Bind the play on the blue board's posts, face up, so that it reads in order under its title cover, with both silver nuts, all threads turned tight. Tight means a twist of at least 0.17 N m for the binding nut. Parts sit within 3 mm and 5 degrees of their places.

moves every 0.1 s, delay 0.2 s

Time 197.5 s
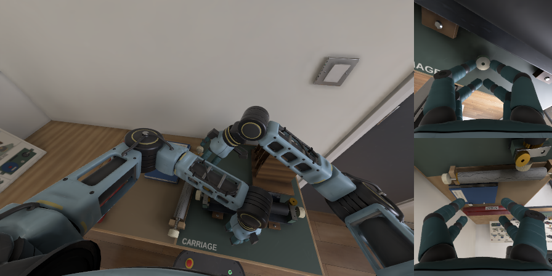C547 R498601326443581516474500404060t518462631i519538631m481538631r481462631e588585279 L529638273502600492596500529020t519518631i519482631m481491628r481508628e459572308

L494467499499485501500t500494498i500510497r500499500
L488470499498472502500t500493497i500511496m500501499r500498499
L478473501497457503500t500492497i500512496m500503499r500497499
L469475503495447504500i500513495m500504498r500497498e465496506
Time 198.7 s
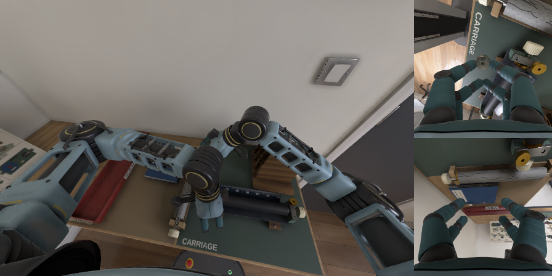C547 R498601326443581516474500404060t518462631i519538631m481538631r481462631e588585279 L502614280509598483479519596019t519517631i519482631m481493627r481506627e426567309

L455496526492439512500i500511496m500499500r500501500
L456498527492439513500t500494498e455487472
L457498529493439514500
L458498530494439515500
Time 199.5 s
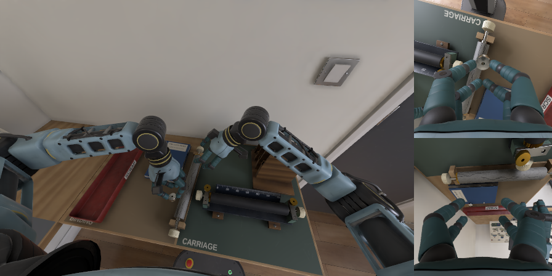C547 R498601326443581516474500404060t518462631i519538631m481538631r481462631e588585278 L471612300510597479402506482019t519518631i519482631m481492628r481507628e393560291

R467515500502507495500 L461503533500439515500
R453519500504510492500 L462504534501439515500
R443524503504510493500 L463505534502439515500e494495492
R439529508 L464506534503439514500i500511497m500499500r500501500e496494495
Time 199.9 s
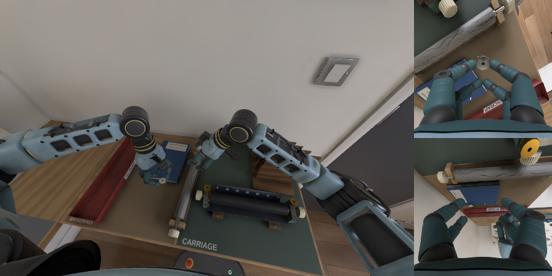C547 R490605327447582519469502405060t518462631i519538631m481538631r481462631e584586280 L456613312506598483440490421019t519518631i519482631m481492628r481507628e387558284

R443536516500498502500 L465508534504439513500
R451541520497490507500 L467510533505440513500
R468544518497489508500 L469512531506441512500t500494498i500511496
R483543512498492507500 L473516527506443511500
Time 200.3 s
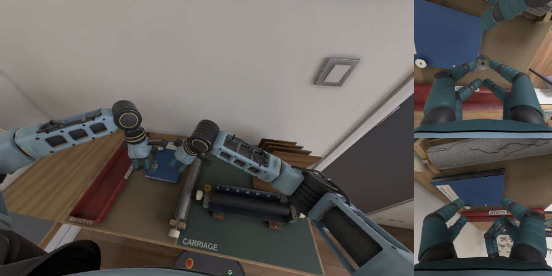C547 R470616331451584522466505406060t518462631i519538631m481538631r481462631e566586285 L444615324501599488512488401019t519517631i519482632m481491628r481508628e386556281

R494538505 L481519520506452508500
R499532501 L488521512505463506500
R501524499 L495523505503478503500t500493498i500512496m500501500r500499500
R501517499 L499523501
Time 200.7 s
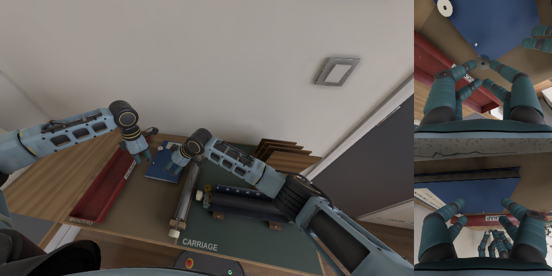C547 R463630335443581515475500403060t518462631i519538631m481538631r481462631e558589283 L434621333496600492570498429019t519518631i519482631m481491628r481508628e386557281

R501510498 L501516499m500502500r500498500
L501508500
Ri500501501 Lt500494498i500510497m500499501r500501501
Lt500496499i500506498m500495502r500505502
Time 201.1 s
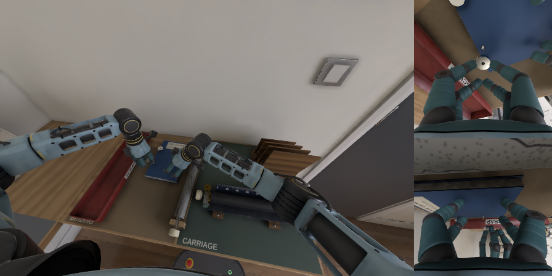C547 R462634335443580515474500403060t518461631i519537630m481538631r481462631e556591283 L433628335495600493579500439019t519518631i519482631m481492628r481507628e386560282

Rt501502500
Ri500502502 Lm500496501r500504501
hold
hold
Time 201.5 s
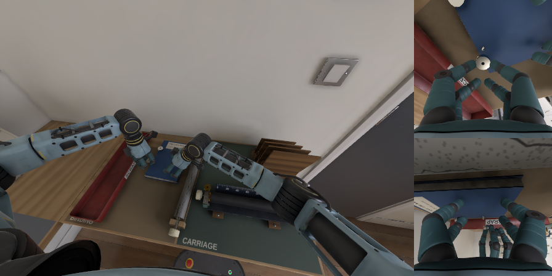C547 R462634335443581515474500403060t518461631i519537630m481538631r481462631e556591283 L433629335495600494579500439020t519518631i519482631m481488630r481511630e386560282

Rt502502500 L501499501
hold
Ri500502502
Rt502503501 L501500500
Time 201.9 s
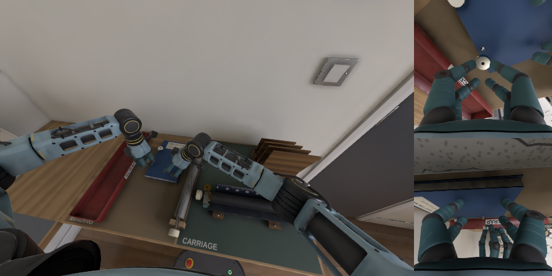C547 R462634335443581515475500403060t518461631i519537631m481538631r481462631e556591283 L433629335495600494579500439020t519518631i519482631m481487630r481512630e386560282

Ri500503502
Rt501503501
Ri500503501 L502502502
L504507505
L505511507
L504513506
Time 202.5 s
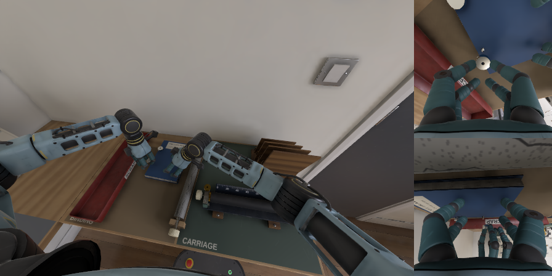C547 R462633335443581515475500403060t519462631i519537631m481538631r481462631e556591283 L433629336495600494579500439020t519518631i519482631m481487630r481512630e386560283

Rt501503500i500503501 L502512503
L501510501
L499507500501506500500
L498504502500517500500
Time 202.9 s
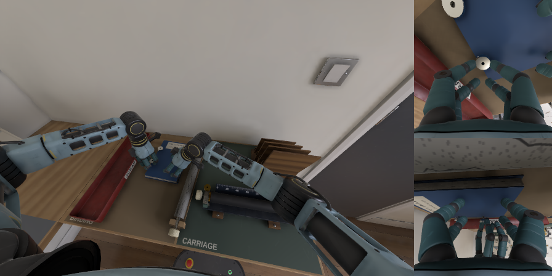C547 R462633335443581515475500403060t519462631i519538631m481538631r481462631e556591283 L435633337495600493579500439020t519518631i519482631m481487630r481512630e388562285

L496502504500532500500e501497502
L495501508500549500500e501497502
Ri500503500 L496501510500560500500t500495498i500508497m500502499r500498499e501497502
L497501511500566501500t500494498i500509497m500503499r500497499e501498502
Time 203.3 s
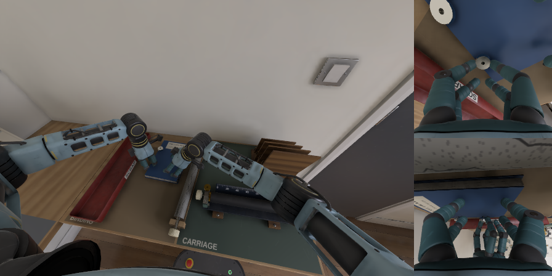C547 R462634335443581515475500403060t519462631i519538631m481538631r481462631e556591283 L434635338493600495562500422019t519518631i519482631m481487630r481512630e388562285

Rt501503499 L500501512500568501500i500510497m500504498r500496498e502498503
L502500512500568501500t500492498i500513496m500506498r500494498
Ri500503501 L505500511500568501500t500491497i500514495m500506497r500494497
L507501510500568500500
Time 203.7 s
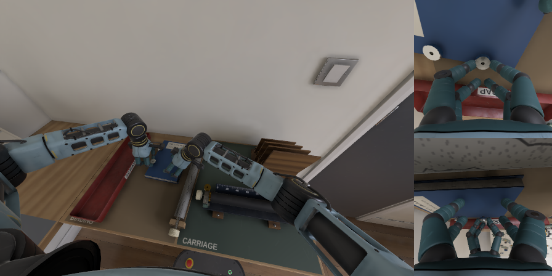C547 R462634335443581515475500403060t519462631i519538631m481538631r481462631e556591283 L433635342491600502489501401019t519517631i519482631m481490629r481509628e389561286

L509501509500568500500t500492497i500513496m500502499r500498499
Rt501503501 L511501507499568500500t500493498i500512496m500501500r500499500
Ri500503502 L512500504500568501500e502498503
L513500502500568501500m500501500e502498503
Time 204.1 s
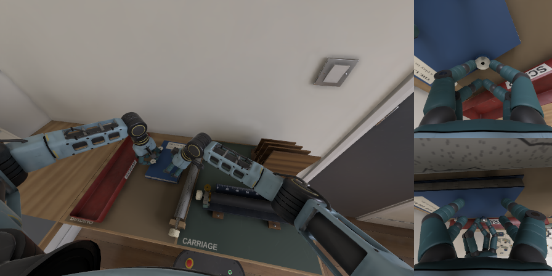C547 R462634335443581515475500403060t519462630i519538630m481538631r481462631e556591283 L435635346495600507420500440018t519517631i519483631m481493627r481506627e389561286

L513500499500568500500r500499500e501497502
L513501497500568500500i500511497m500500499r500500499e501498502
L512501494500568500500t500493498i500510497m500499500r500501500
L510501492500568500500t500494498
